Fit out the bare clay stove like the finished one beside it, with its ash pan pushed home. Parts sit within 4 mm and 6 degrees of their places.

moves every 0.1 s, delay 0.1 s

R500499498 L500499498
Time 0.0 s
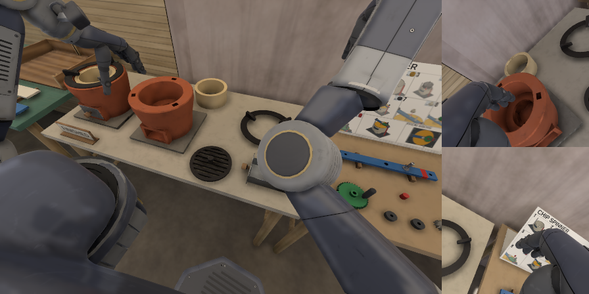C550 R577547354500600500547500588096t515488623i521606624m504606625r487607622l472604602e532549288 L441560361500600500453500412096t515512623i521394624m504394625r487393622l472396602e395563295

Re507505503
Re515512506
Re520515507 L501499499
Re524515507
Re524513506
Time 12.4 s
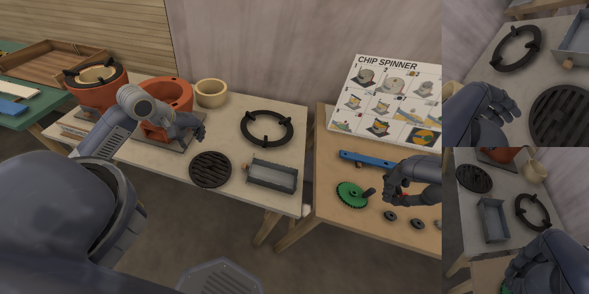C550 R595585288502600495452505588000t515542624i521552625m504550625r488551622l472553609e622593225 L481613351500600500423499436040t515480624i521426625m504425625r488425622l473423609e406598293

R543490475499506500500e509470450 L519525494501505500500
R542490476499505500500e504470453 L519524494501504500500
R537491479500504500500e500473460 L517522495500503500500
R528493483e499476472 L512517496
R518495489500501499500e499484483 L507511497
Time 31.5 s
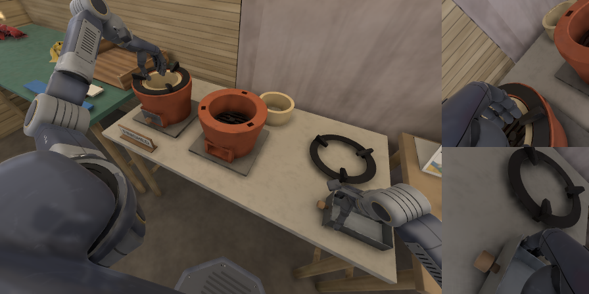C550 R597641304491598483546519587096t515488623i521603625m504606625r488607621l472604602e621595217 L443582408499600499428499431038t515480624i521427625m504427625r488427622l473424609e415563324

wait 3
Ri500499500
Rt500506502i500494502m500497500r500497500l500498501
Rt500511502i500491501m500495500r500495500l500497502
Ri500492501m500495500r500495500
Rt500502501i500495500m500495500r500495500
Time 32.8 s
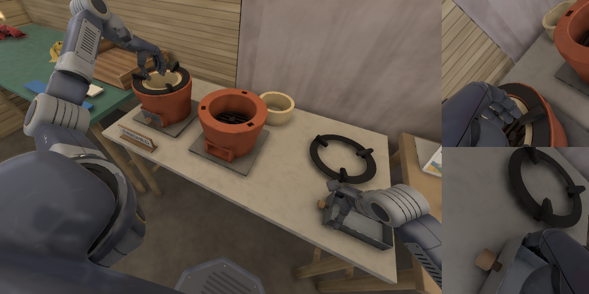C550 R597641304491598483546519587093t515491624i521599625m504599625r488597621l472598606e621595217 L443582408499600499428499431038t515480624i521427625m504427625r488427622l473424609e415564324

Rt502551499i499474501m500487500r500494501
Rt501548498
Rt500546498i500472501m501486500
Rt499545498r501493501
Rm501485500
hold
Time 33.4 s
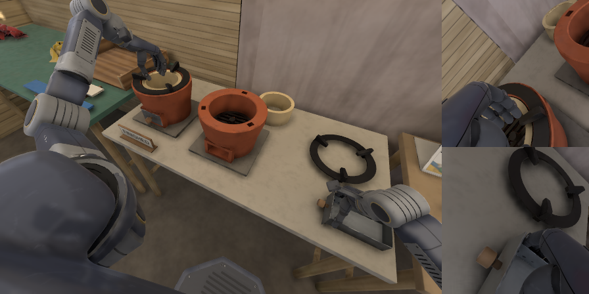C550 R597641304492598484546518587086t517497625i521599625m504599625r488598622l472595607e621595217 L443582408499600499428499431038t515480624i521427625m504427625r488427622l473424609e415564324

R500500499
R500492499t497545498l501498501
R500481499
R499468499
R496457499t499544498l500499500e510481513
R485457500500497500500e509479520
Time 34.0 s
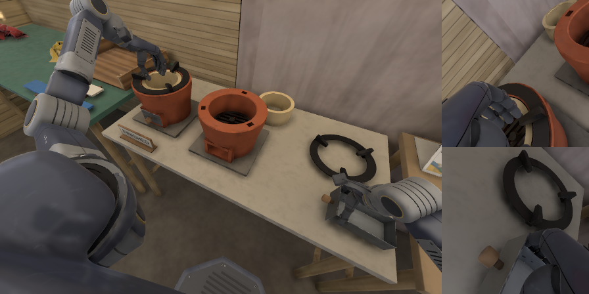C550 R596631303491598483546519587086t514498625i521599625m504598626r488597622l473595607e622593218 L443582408499600499428499431038t515480624i521427625m504427625r488427622l473424609e415563324

R472464500499494500500e505483526
R459475500499490499500e501487532
R450485499500486499500e498491533
R446492499500483499500e494495536
R445497498499482499500e490496539
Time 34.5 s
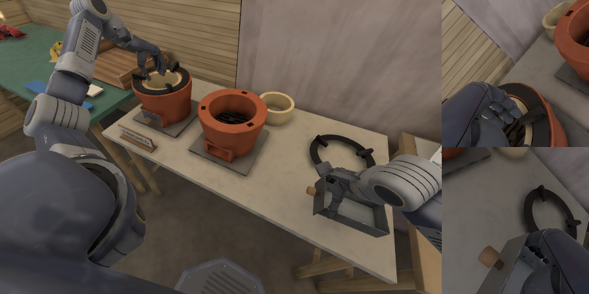C550 R576617304495598482530519594086t514498625i521599625m504598626r488597622l472595607e624585233 L443582408499600499428499431038t515480624i521427625m504427625r488427622l473424609e415564324

R445501498500482499500e486497539
R446504497500483499500e482499539
R446506497500482499500e479500539
R446507497500482499500e475499539
R446507497500482499500e472499538
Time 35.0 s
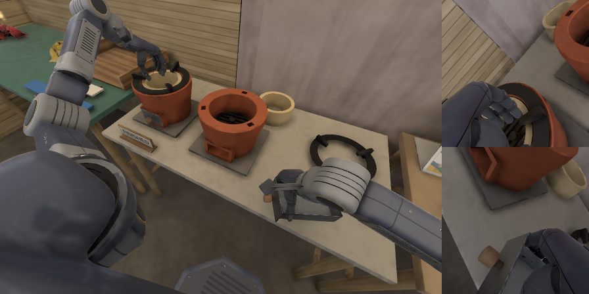C550 R545619303504598481496519598086t514498625i521599625m504598626r488597622l472595607e616583254 L443582408499600499428499431038t515480624i521427625m504427625r488427622l473424609e415563324

R447508497501482499500e469500535
R448508497501482499500t500543498i499471501l500498501e467500532
R448508497500482499500e465499530
R448507497501482499500e463498528
R449507497501482499500e462498525
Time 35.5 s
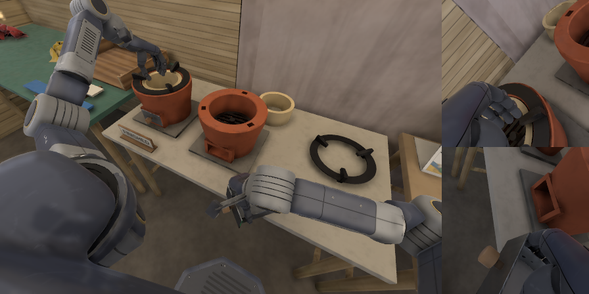C550 R516624302513598484463520591086t515498625i521598625m504598626r488597622l472595607e598583274 L443582408499600499428499431038t515480624i521427625m504427625r488427622l473424609e415564324

R449508499501482499500e463499521
R450508501501481500500e462499517
R451507503501481500500e462497515
R453507507502482500500e462495513
R457507514502484500500e464494510
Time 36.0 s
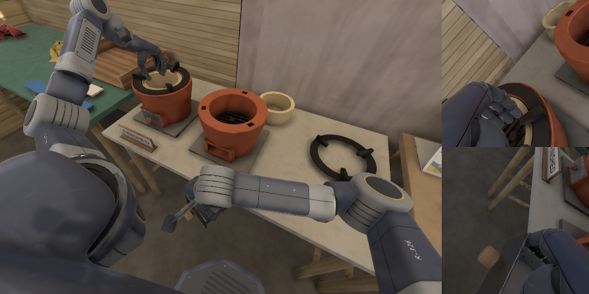C550 R488629303519598491433520572086t515498625i521598625m504598626r488597622l472595607e576582285 L444582408499600499428499431038t515480624i521427625m504427625r488427622l473424609e416563324

R462507522501487500500
R477505531501491500500
R494503536501495500500
R507500534501498501500
R512499526
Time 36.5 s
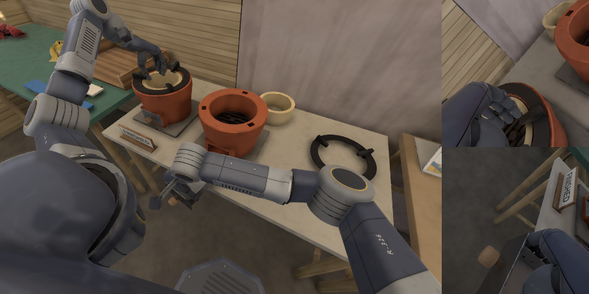C550 R475633318521598495421520558086t515498625i521598625m504598626r488597622l472595607e561580288 L444582408499600499428499431038t515480624i521427625m504427625r488427622l473424609e416563324

R509498515
R504498505
hold
hold
R502498497504498500500
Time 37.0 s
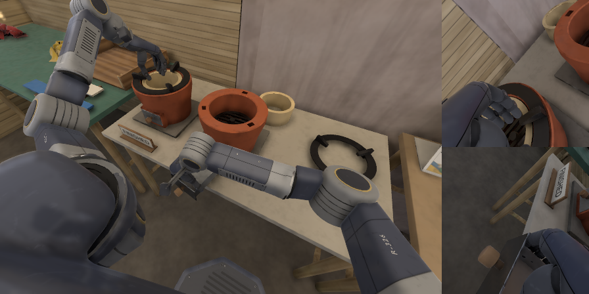C550 R477633324521598496421519558086t515498625i521598625m504598626r488597622l472595607e563580288 L444582408499600499428499431038t515480624i521427625m504427625r488427622l473424609e416563324

R503498496507497501500e509499499
R504498500505498501500e507498500
R505498506e503499500
R505499509e501499500
R505499508e501499500
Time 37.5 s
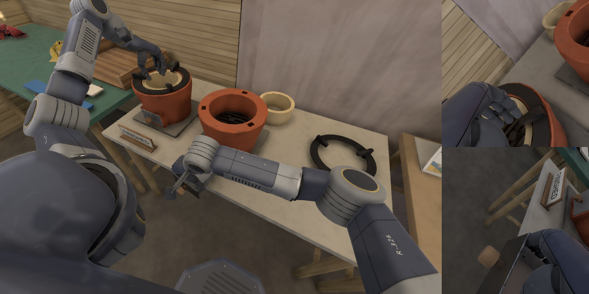C550 R479632326520598502419515556086t515498625i521598625m504598626r488597622l472595607e566580288 L444582408499600499428499431038t515480624i521427625m504427625r488427622l473424609e416564324

R503499506500500500500e499498501
R500498505
R499498505
R500498505
R504498505501498500500
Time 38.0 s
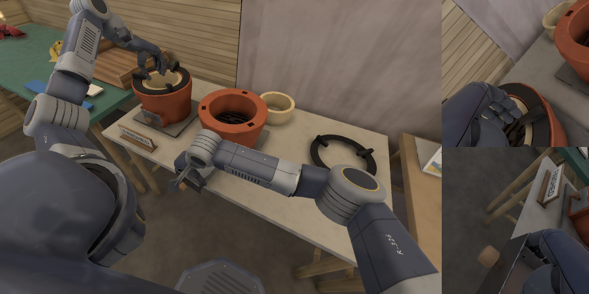C550 R480632330519598502419515556086t515498625i521598625m504598626r488597622l472595607e566579288 L444582408499600499428499431038t515480624i521427625m504427625r488427622l473424609e416563324

R510498506501496500500t500543498l499500500
R516499508501494500500
R519499510501492500500
R519500512501492499500
R518502513502494498500
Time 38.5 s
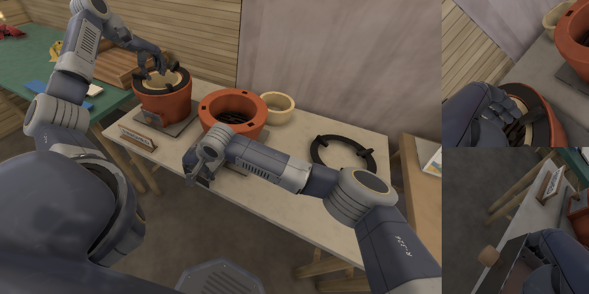C550 R487632335519598505414515548086t516498625i521598625m504598626r488597622l471595607e570580287 L444582408499600499428499431038t515480624i521427625m504427625r488427622l473424609e416563324

R513504512505497498500t498542498i500470500l501499501
R508505510506499497500
R503503505
hold
R500499499501500500500
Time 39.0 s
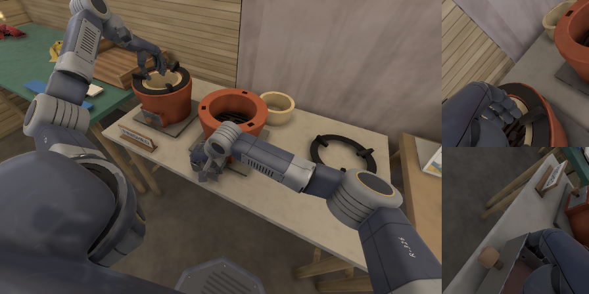C550 R492635341523597511412515545086t515497625i522598625m504598626r488597622l472595607e572581287 L444582408499600499428499431038t515480624i521427625m504427625r488427622l473424609e416563324

hold
Rt499532501i499478502m500490500r500496500l500499500
Rt499511501i500493501m500497500r500498500l500499500
Rt500499500i500501500m500501500r500501500l500501500
Rt500498500i500502500m500502500r500502500
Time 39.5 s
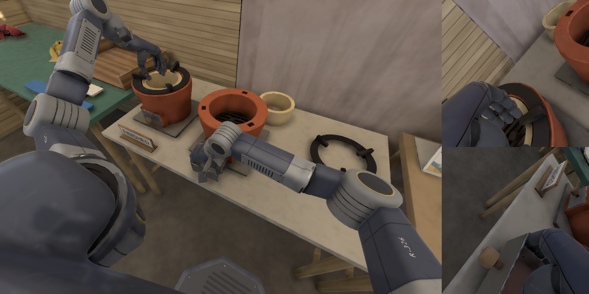C550 R492635341523597512412515545087t515496625i522598625m504598626r488597622l472595607e572581287 L444582408499600499428499431038t515480624i521427625m504427625r488427622l473424609e416563324

Rt500498500i500503500m500503500r500504500l500503499
Rt500498499m500504500r500504500l500503498
Ri500502500
hold
Rt500500501
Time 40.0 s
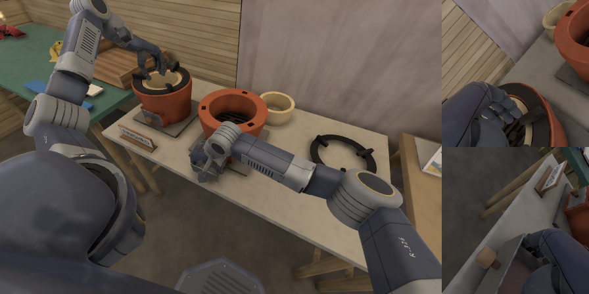C550 R492635341523597512412515545095t515493624i522603625m504603626r488602622l473596607e572581287 L444582408499600499428499431038t515480624i521427625m504427625r488427622l473424609e416563324

hold
hold
hold
R501498498
R500487498e500491503
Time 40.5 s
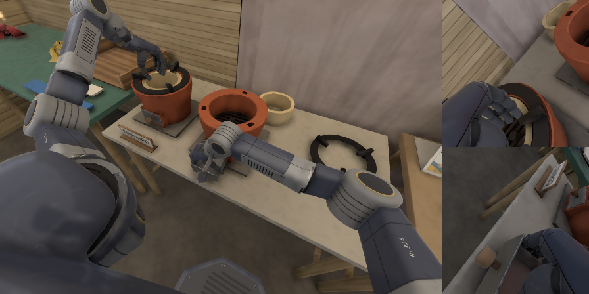C550 R492635341523597512412515545096t515492624i522603625m504603626r488602622l473595607e572581287 L444582408499600499428499431038t515480624i521427625m504427625r488427622l473424609e416563324

R500473498e501483505
R500465496500501500500t500499500i500501500r500502500l499505498
R498464493500502501500t500497500m500501500l499506497
R497475487500506503500r500502500l499506497
R495489480500510505500t500498500i499500500l500504498
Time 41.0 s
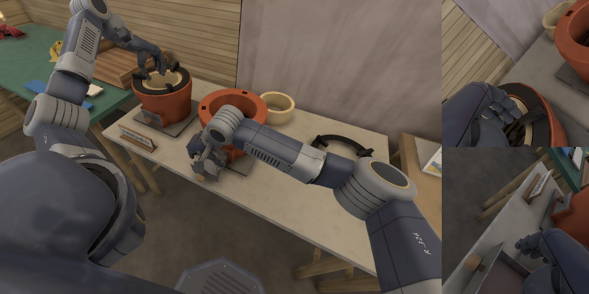C550 R491620339522597511413514548096t515492624i522604625m504604626r488604622l472599605e573574288 L444582408499600499428499431038t515480624i521427625m504427625r488427622l473424609e416564324

R494499475501513507500t500498500
R493505471501515508500
R493507470500517508500l500501499e506512495
R493507470500517508500e503513495
R493507470501516508500e499515495
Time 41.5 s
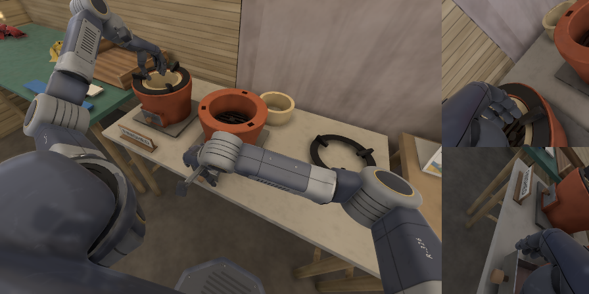C550 R487621324510599508429502570096t515490624i521604625m504604626r488604622l473601604e577578286 L444582408499600499428499431038t515480624i521427625m504427625r488427622l473424609e415564324

R492508469501516508500e496517495
R493509470500516508500
R494512473500515508500
R495521480500511505500
R497528489500506503500
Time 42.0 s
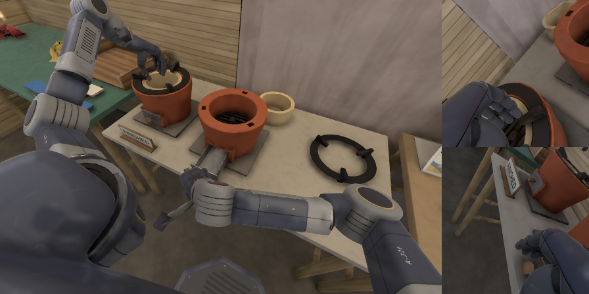C550 R483627309497600508453492588096t515490624i521604625m504604626r488604622l473600605e576589283 L444582408499600499428499431038t515480624i521427625m504427625r488427622l473424609e416564324

R502525499e503511493
R506517507e507503496
R509506515e508498498
R511498519e509495500
R513494522r499501499e510493501
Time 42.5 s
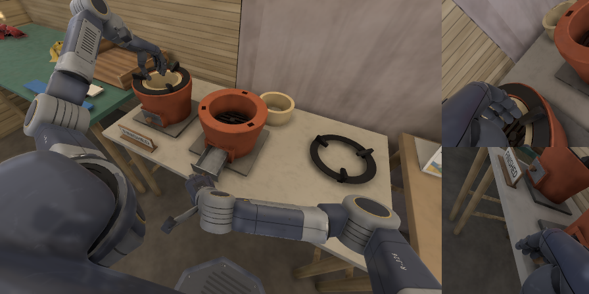C550 R485636312496600508455491589096t515490624i521604625m504604626r489603622l473600605e578594279 L444582408499600499428499431038t515480624i521427625m504427625r488427622l473424609e416564324

R515493523r498502499e510492501
R515494525e509492500
R515496526r498502500e508493500
R514497525e507494500
R514498523e506495500
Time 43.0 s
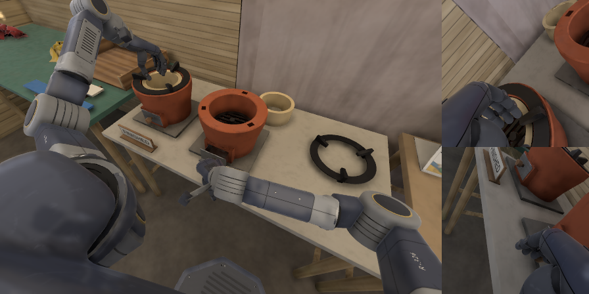C550 R493634326496600508455491589096t515490624i521604625m504604626r488604622l473600605e583590279 L444582408499600499428499431038t515480624i521427625m504427625r488427622l473424609e416563324

R510499516r499502499e504496500
R506499510
R505498507
R504499505
R504499504
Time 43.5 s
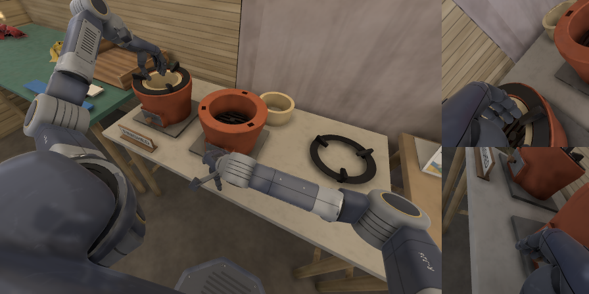C550 R497634334496600507455491589096t515490624i521604625m504604626r489603622l473600605e585588279 L444582408499600500428499431038t515480624i521427625m504427625r488427622l473424609e416564324

hold
Rr496505499
hold
R501499500t500506501i500496501m500497500r497499499l499498501 L503499498t500505500i500495500m500496500r500495500l500495500
R496497490t500507501i500495501m500496500r497497500 L512499494500501500500t500513500i500487500m500487500r500487500l500487500
R491494478i500495500r498496500 L522500490500502500500t500521500i500480500m500480500r500480500l500482498
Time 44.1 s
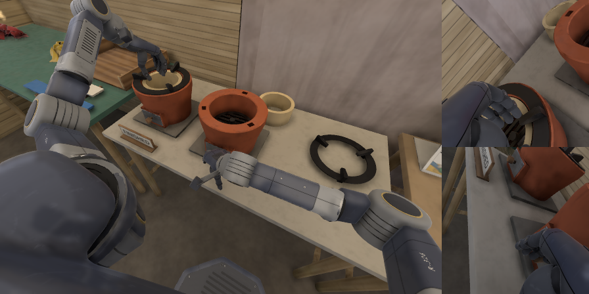C550 R497634334496600508455491589096t515491624i521603625m504603626r489602622l473599605e586588279 L444582408499600499428499431040t515480624i521426625m504426625r488425622l473423609e416564324

R488489467i500496500m500496500r500496500e497500502 L531500486500504501500t500518500i500482500m500482500r500482500l500486496
R492485464499499500500t500499500i500499500m500501500e500497502 L535500483499506501500l500492497
R508481470499497499500t500507501i500498501m500499500e511494498 L538500482499510501500
R526478479498496499500t500501500i500499500m500497500e525490492 L540501483499513501500
R539478489497494498500t500506501i500497500m500498500e536488485 L543501482499514502500
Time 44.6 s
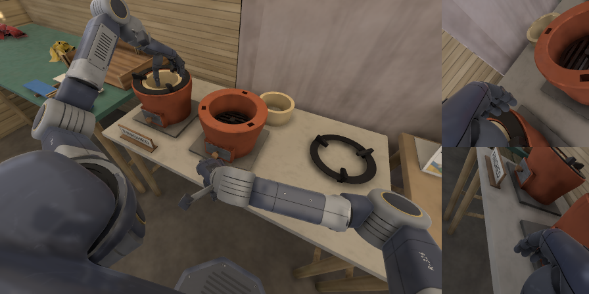C550 R495627319496600507454492588086t515497625i521597626m504600626r487597621l473595607e587587279 L461582401498600499421497439083t515502624i521404625m504404625r487403622l473404607e417567325

R547478497496492498500t500515501i500492501m500496500e540484480 L546501480499515502500
R550479502496491498500t500497500i500502500m500501500e540482477 L546501479498516502500
R550480506496491498500t500502500i500499500m500498500 L545501479498517502500
R550482508496492497500t500490498i500504499m499500500 L546500480499517502500e521498512
R550482509497492497500 L546501480500516502500e523496513
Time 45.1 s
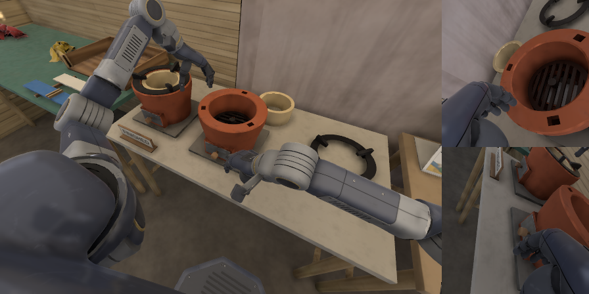C550 R519615318499600501441499581078t515503626i521594626m504597626r487597621l473596607e607579268 L485583391493600497407492465084t515503624i521403625m504404625r487403622l472403606e426568331

R550482509497491497500 L546501480500516502500e525495513
R550483510497491497500 L546501479499516502500
R549483510497491497500 L546501479500516503500
R549483510497492497500 L546501479500516503500
R550483510497492497500 L546501480500516502500
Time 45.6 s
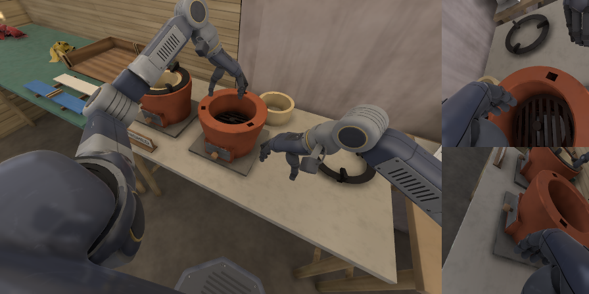C550 R547606324505600495429507570083t515498624i521596626m504596626r487597621l473596607e618573257 L511585380487599500401487496084t515503624i521403625m504404625r487403622l472403606e440566338

R550483510497491496500 L546501480500516502500e536491508
R549483510498491496500 L545501479500516502500
R548483509498491496500e502483501 L545501479501516502500
R549483509498491496500e500482504 L545501479501516502500
R549483510498492496500e497480509 L545501479501515502500
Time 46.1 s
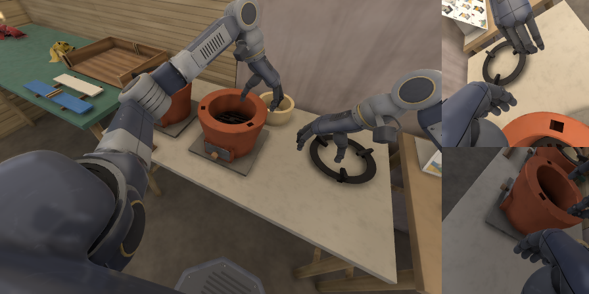C550 R575596330512599491419515557083t515497624i521596626m504596626r487597621l473596607e620566255 L536586369483598505405483527084t515503624i521403625m504404625r487403622l472403606e461562342

R547484510498494497500 L544501480501513502500
R544484509499495498500 L541501481501509501500
R536487506500497498500 L532501485501505500500
R525491504 L522500489
R512495502500499499500 L511500494
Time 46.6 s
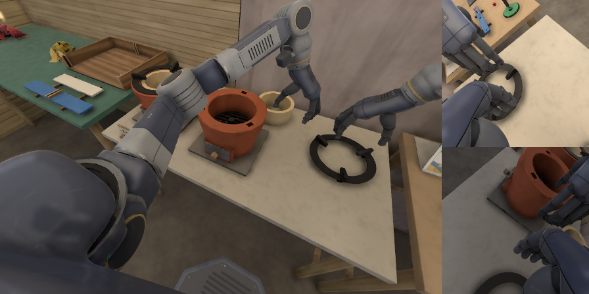C550 R600588335517598490414520547084t515497624i521596626m504596626r487597621l473596607e618557258 L559587360481598510414479546084t515502624i521403625m504404625r487403622l472403606e483558339

hold
hold
R499499499
L499499499500501500500
hold
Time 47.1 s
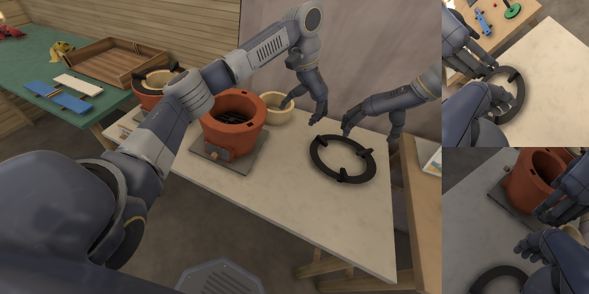C550 R604587336518598490414520546084t515497624i521596626m504596626r487597621l473596607e618555259 L562587358482598510414479546084t515502624i521403625m504404625r487403622l472403606e485557339

B502500501
B508500505
B516501509
B524502514
B531502518
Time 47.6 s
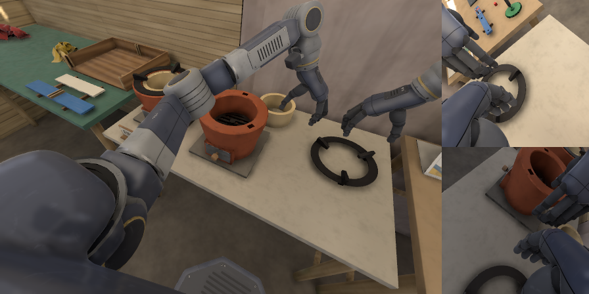C550 R604586336518598491414520546084t515497624i521596626m504596626r487597621l473596607e618556261 L562586359482598510414479547084t515502624i521403625m504404625r487403622l472403606e486557340

B538503522
B543503525
B546504527
B548504529
B550504530
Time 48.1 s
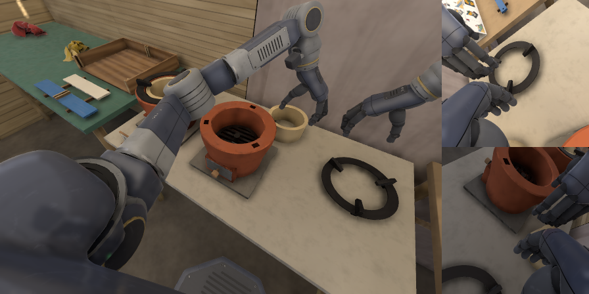C550 R604587336518598490414520546084t515497624i521596626m504596626r487597621l473596607e617556260 L562587359481598510414479547084t515502624i521403625m504404625r487403622l472403606e486557339

B550504529
B548504528
B545503526
B541503524
B535503521
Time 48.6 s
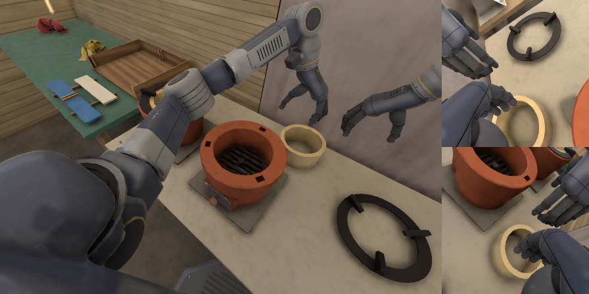C551 R604587336518598490414521546084t515497624i521596626m504596626r487597621l473596607e618555259 L562587358481598510414479547084t515502624i521403625m504404625r487403622l472403606e485557338

B529502517
B522501513
B514501508
R499499498 L499499497 B505500504
hold
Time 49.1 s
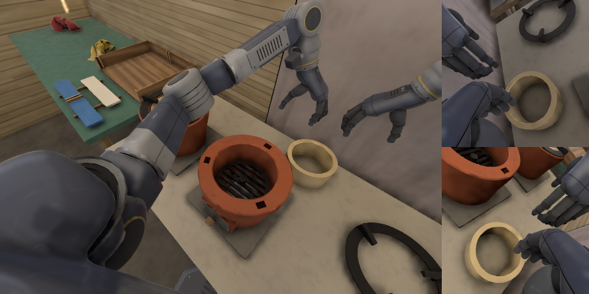C551 R604587335518598490414521546084t515497624i521596626m504596626r487597621l473596607e617555258 L562587358482598510414479547084t515502624i521403625m504404625r487403622l472403606e485557338

hold
hold
hold
hold
hold
